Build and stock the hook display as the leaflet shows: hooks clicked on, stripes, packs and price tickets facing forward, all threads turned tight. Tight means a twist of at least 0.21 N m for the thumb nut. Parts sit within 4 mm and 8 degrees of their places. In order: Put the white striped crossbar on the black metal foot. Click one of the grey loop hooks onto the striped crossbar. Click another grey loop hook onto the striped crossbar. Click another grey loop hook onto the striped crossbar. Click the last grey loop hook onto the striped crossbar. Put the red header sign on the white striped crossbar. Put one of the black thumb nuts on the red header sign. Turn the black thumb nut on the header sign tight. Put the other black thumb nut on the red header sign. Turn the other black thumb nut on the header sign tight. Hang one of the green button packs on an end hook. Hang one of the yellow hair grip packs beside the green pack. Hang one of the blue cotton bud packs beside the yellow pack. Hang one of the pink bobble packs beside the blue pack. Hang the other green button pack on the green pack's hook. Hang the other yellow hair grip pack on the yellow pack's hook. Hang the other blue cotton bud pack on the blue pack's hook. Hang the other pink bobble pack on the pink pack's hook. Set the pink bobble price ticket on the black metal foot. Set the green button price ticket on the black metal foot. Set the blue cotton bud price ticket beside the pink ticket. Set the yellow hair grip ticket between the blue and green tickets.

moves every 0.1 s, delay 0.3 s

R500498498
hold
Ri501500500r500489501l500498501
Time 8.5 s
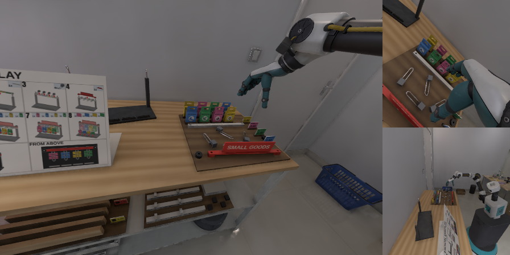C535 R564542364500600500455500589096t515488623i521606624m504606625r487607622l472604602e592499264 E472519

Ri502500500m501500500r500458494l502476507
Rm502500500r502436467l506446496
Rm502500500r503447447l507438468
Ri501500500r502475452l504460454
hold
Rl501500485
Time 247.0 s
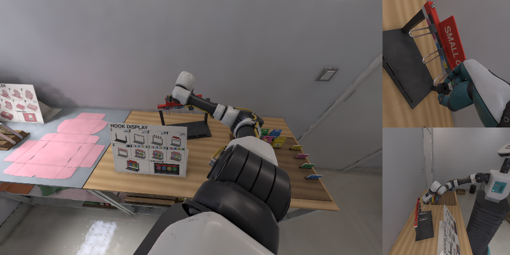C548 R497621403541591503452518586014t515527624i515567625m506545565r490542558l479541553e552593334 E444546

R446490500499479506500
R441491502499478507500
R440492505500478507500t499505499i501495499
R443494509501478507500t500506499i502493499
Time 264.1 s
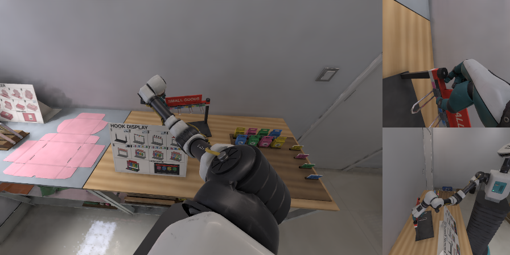C548 R456626415533592522434506575023t515519624i515571625m507543574r490540566l478539560e498609327 E444546

R498500491i501502500
R497500492i501503500
R496500492i501504500
R495500493i500504501
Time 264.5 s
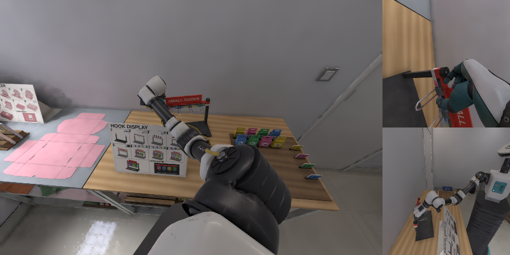C548 R456626413533592522434506575022t515519624i516569625m507543574r490540566l478539560e499610326 E444546

R494500493i500505501
R493500493i500505501
R493500494i500506501
R493500496
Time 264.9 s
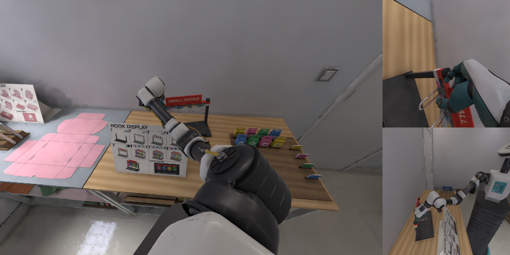C548 R455626411533592522434506575023t515519624i516571625m507543575r490540566l478539560e498611325 E444546

R493500497i500506501
R492500498i500507500
R492499499500500500500
R492499500i499508500
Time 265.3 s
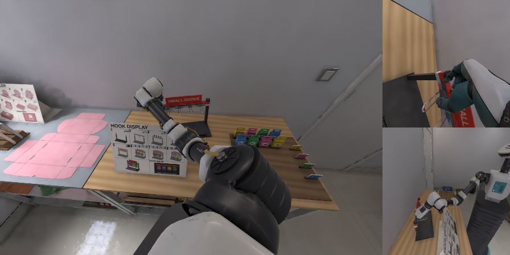C548 R453626410533592522434506575023t515519624i516572625m507543575r490540566l478539560e497611324 E444546

R493498501
R494498502i498510501
R495498503
R495498503i498509501
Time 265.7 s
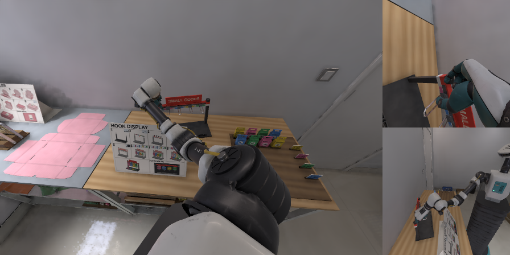C548 R450626410533592521434506575023t515519624i516572625m507543575r490540566l478539560e494610324 E444546

R496498503
R498498505i498509500
R499498505
R499498505i499502500
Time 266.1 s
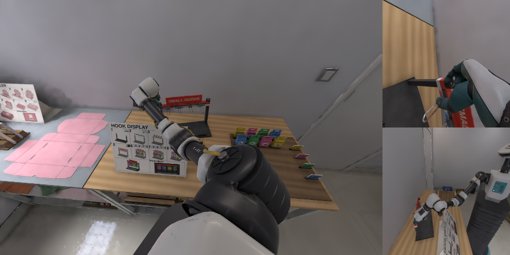C548 R448627412533592521434506575025t515519624i515576626m507543575r490540566l478539560e492609324 E444546

R499498503i499498500
R499497503i501494500
R500497503i501494500
R502498504i501495500
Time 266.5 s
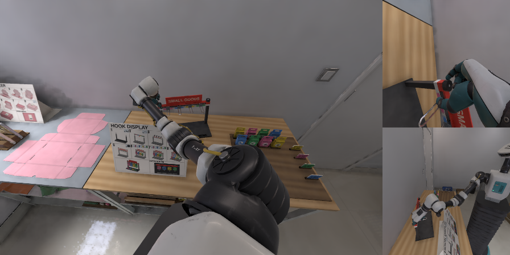C548 R447627414533592521434506575028t515519624i514581626m507543575r490540566l478539560e490607325 E444546

R503498504
R504498504i500497500
R504498504
R505498503
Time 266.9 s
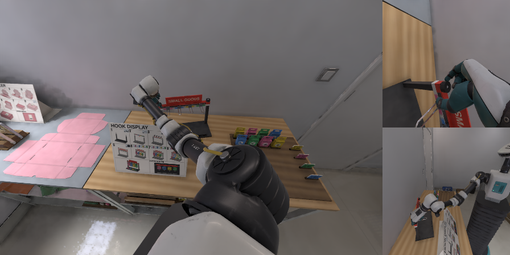C548 R448627416533592521434506575026t515519624i515576626m507543575r490540566l478539560e490605326 E444546

R506498501
R507498501i500497499
R507498501
R507498500i500496499
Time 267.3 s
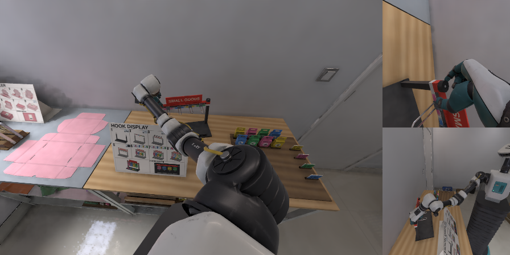C548 R449626418533592521434506575026t515519624i515576626m507543575r490540566l478539560e491604327 E444546

R507498498i500495499
R507499497
R507499496
R507498496i500494500
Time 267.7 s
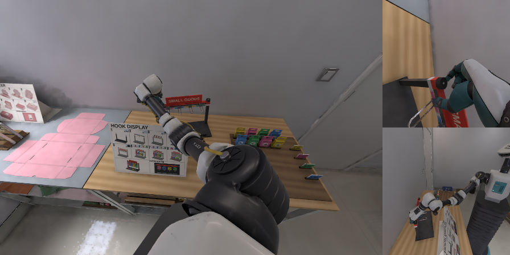C548 R451626419533592522434506575026t515519624i515576625m507543575r490540566l478539560e493605327 E444546

R506498495
R505498494i501494500
R505499493i501493500
R504499492
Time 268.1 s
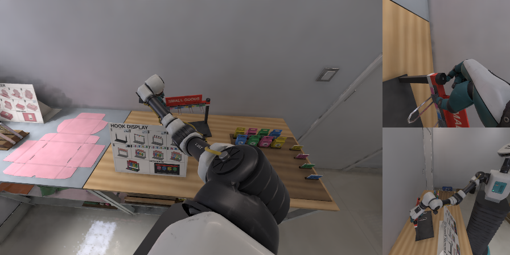C548 R454626418533592522434506575026t515519624i514576625m507543575r490540566l478539560e495606327 E444546

R503499492
R503499492i502494499
R502499493
hold
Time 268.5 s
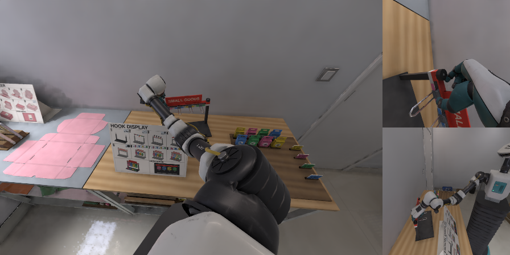C548 R456626416533592522434506575025t515519624i514574626m507543574r490540566l478539560e498608327 E444546

hold
Ri501499500
Ri501500500
R498499501i501501500
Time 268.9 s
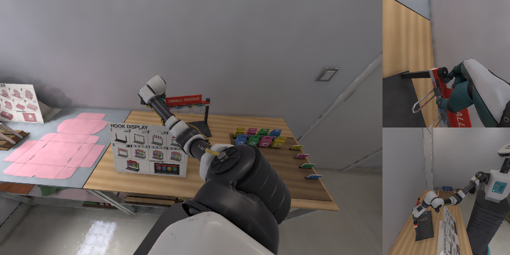C548 R456626416533592522434506575023t515519624i515571625m507543574r490540566l478539560e498609327 E444546

R497499505
R493499507i500503500
R488499507i500505501
R485499504i500506501
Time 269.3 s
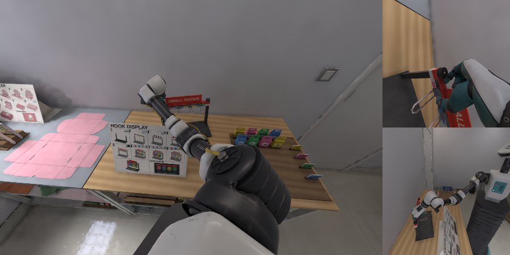C548 R456626417533592522434506575022t515519624i516569624m507543574r490540566l478539560e497608328 E444546

R483499499i500507501
R485499495500497500500
R489498493500494501500i500502500
R496497495499487502500i500499500
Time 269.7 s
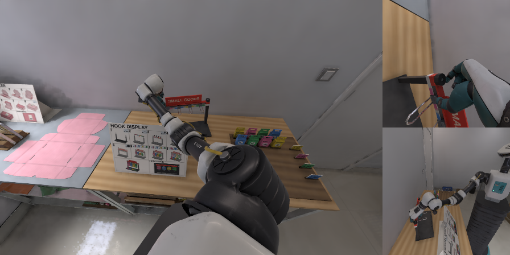C548 R451627419533592521434506575025t515519624i516575625m507543575r490540566l478539560e491604327 E444546

R500498498498480502500
R502498500497476503500
R502499499497475503500
R501498499497475504500i499499500
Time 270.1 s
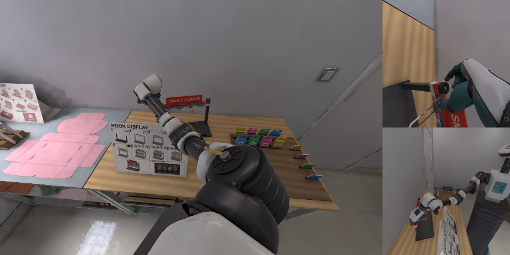C548 R448627418527593525422506562025t515519624i516575625m507543575r490540566l478539560e494604329 E444546

R501499499497475504500
R501498500497475503500
R501498500497475503500
R502498500497476503500
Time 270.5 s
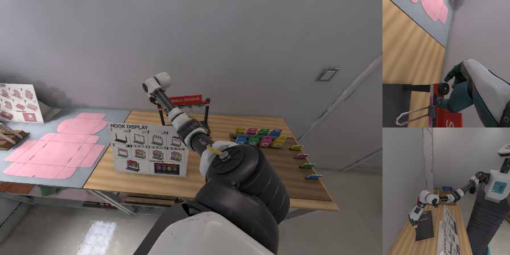C548 R447627419513595528405504530025t515519624i515574625m507543575r490540566l478539560e501602333 E444546

R502499500497477503500
R501498499498484502500
R500498497499493501500
hold
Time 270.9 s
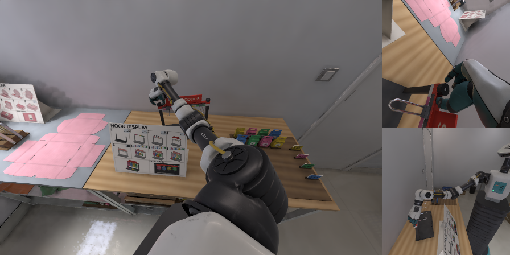C548 R447628419500596527400501494025t515519624i515574625m507543575r490540566l478539560e501592338 E444546

R501498498t500501500
hold
Rt500504500i500496500
Rt500512500i501488500
Rt500512500
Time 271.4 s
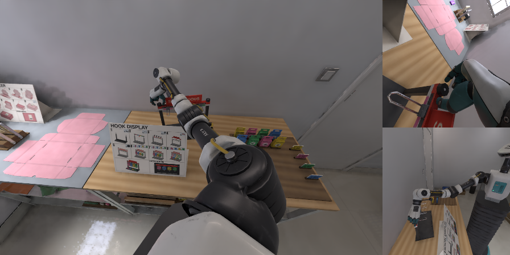C548 R447628419497597526401500488025t515519624i515574625m507543575r490540566l478539560e500590339 E444546

Rt501507499i501493499m500500499
R500499497500501500500t502519494i502482493m500500497r500500497l501501498
R500499498500507500500t504531488i505470487
R500498498500514500500t505535485i506467484m500500497l501501497
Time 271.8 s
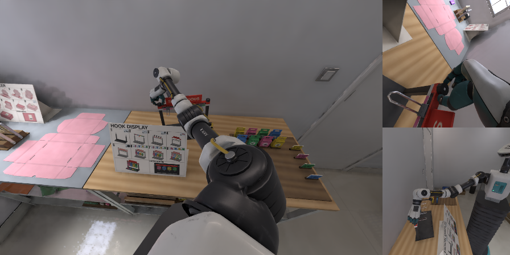C548 R447627420497597526401500488014t515526625i515567626m507543574r490540566l478539560e500590339 E444546

R500498497501518501500t506537483i507465483m500500497r500500497l501500497
R499498497501519501500t505531487i506469486m500500497
R499497498500519500500t503523492i504476491m500500497r500500497l500500498
R499497498500519500500t504525491i505475490m500500497r500500497l500500498
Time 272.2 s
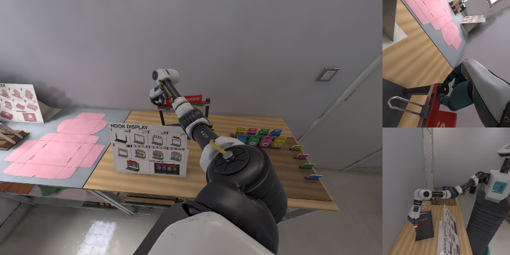C548 R448628419502597526400500505011t514528624i515565625m507544571r490540563l479540557e503596337 E444546

R499497498500520500500t504529489i505471488m500500497l500500498
R499498498500519500500t505533486i506468485m500500497r500501497l500501498
R498498497500519500500t506536484i503464482m500500497l500501498
R499498497500520500500t507537483m500500497r500501498
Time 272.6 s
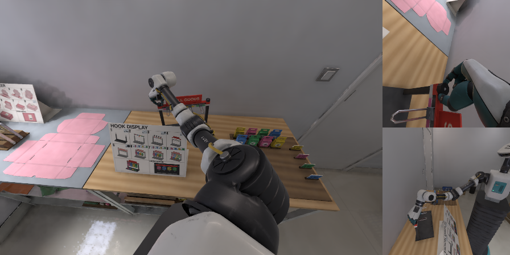C548 R447628419508597524405500533011t514528624i519565625m507544567r490540559l479540554e503601334 E444546

R499497498500520499500m500501498r500501498l500501498
R499497498500519499500
R499497498501519500500
R499497498501519500500r500502499
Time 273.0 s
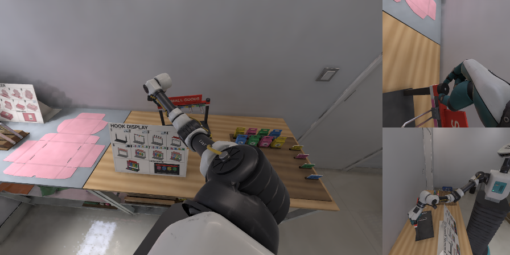C548 R447628419515597521419500558011t514528624i515565625m507544563r490541557l478541552e499604331 E444546

R499497499500519500500
R498497499500519500500
R499497499500519499500
R499497499500519499500
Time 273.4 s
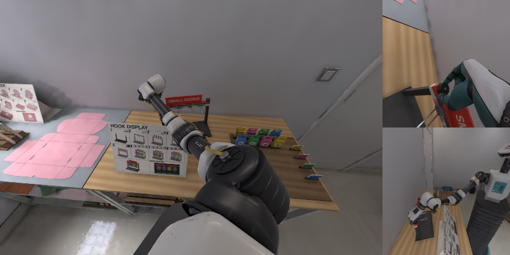C548 R447628419520597516438500578011t514528624i515565625m507545563r490543556l478541551e493604328 E444546

R499497499500520500500
R499497498500520500500
R499497499500519500500
R499497499500519499500
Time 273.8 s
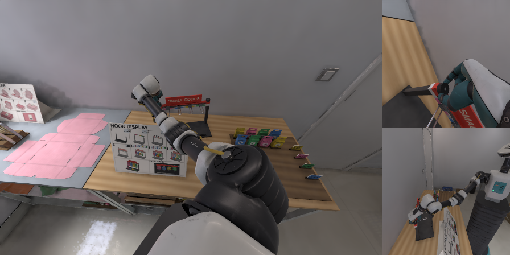C548 R447628420524597510462500593011t515528624i515565625m507545563r490543555l478541551e486601327 E444546

R499497499500519499500
R499497499500519500500
R499497498501513500500
R499497498
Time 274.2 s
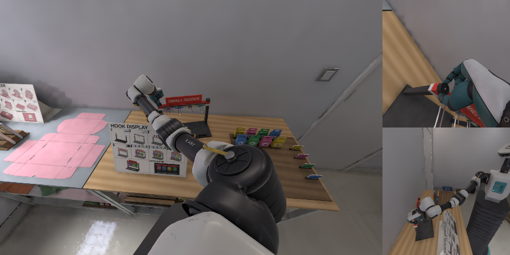C548 R447628420526597502489500599011t515528624i515565625m507545563r490543555l478541551e479595327 E444546

R499497498500501500500
hold
hold
Rt505531487i506469486
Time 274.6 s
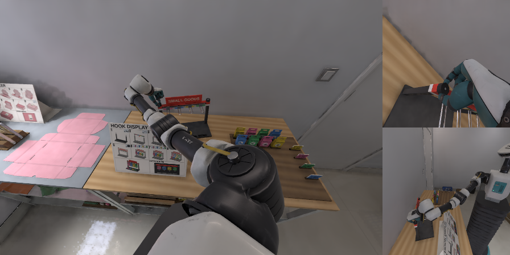C548 R447628420526597500501500600011t514528624i515565625m507545563r490543555l478541551e477591327 E444546

Rt502514496i502486496
Rt500499500i500501500
Rt500497500i500503500
Rt500496500i500504500
Rt501492500i501507500m500499504r500498504l500499503
Ri500506500m500499507
Rt501496500i500503500m500498507r500498507l501498506
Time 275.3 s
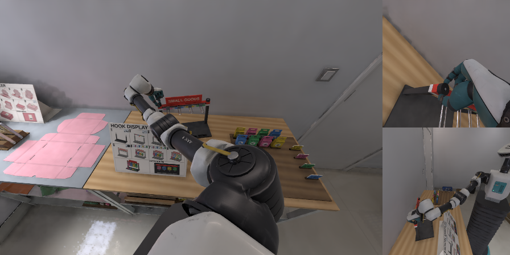C548 R447628420526597500501500600016t514526624i515568625m507545563r490543555l478541551e476591327 E444546

Rm499500506l501499504
R501498498500495500500t500501500m499500504l501500502
R501498497500487500500m500501503r500500502l500500502
R501498497500480500500r500500502
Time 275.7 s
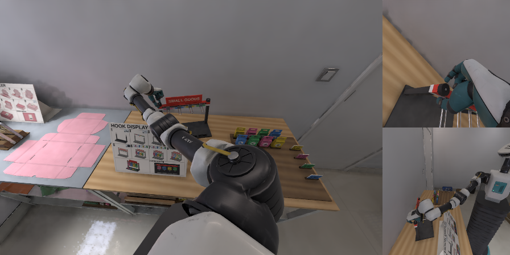C548 R447628420526597500501500600024t515519624i515574625m507543570r490541561l478540555e477591327 E444546

R502498497500475500500
R502497498500471500500m500500501r500500502l500500502
R501498497500470500500
R501498497500470500500r500499501l501500501
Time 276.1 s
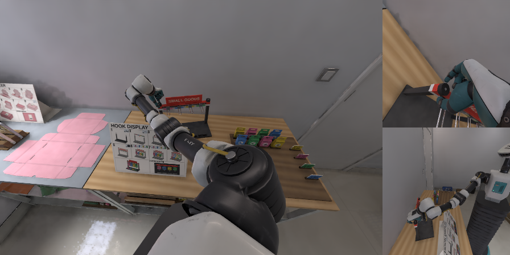C548 R447628420525597505480500598024t515520624i515573625m507544573r490541564l478539558e483599327 E444546

R501498498500470501500
R501497498500469501500
R502498498499470500500
R502498498499469500500
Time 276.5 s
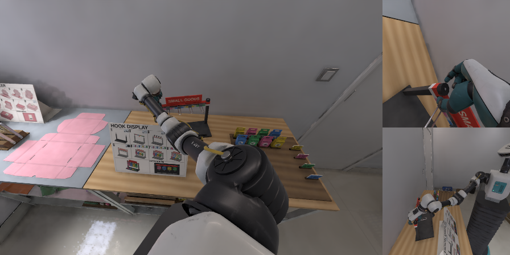C548 R447628420521596516440500580023t515520624i515573625m506544574r490540566l479539559e493604329 E444546

R501498498500469501500
R501497498500470501500
R502497498499471501500
R502497498499473500500
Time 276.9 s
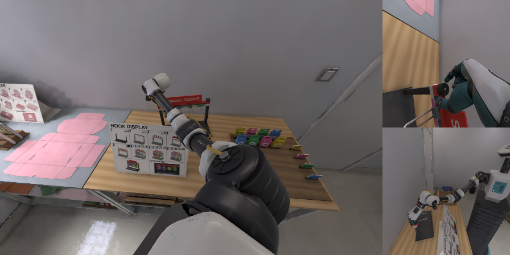C548 R447628420513596523411501545023t515520624i515573625m506544574r490540566l479539559e501602333 E444546

R502498498500476500500
R501498498500481501500
R501497498500486501500
R501497497500492500500
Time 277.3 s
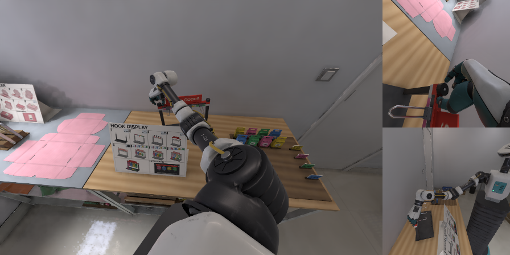C548 R447628419502597526400501506023t515520624i515573625m506544574r490540566l479539559e501594337 E444546

hold
R501498497500499500500
hold
hold
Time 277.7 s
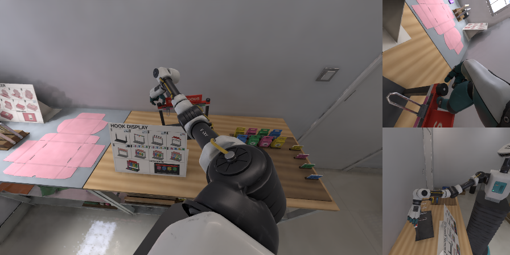C548 R447627419497597526401500488023t515520624i515573625m506544574r490540566l479539559e500590339 E444546

Rt500503500i500497500
Rt500511500i500489500
R500498498
R500498498500502500500t500502500i500497500
R500498498500509500500t501513496i502488496m500500498r500501498l500500499
